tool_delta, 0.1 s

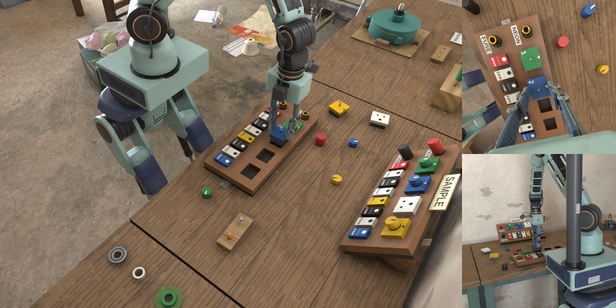R 151 694 738, 0 100 0, 79 0 -61, 45. Base. Camera 777, 1 74 68, 100 -2 0

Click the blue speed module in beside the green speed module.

R499500502500500500489 B500500500
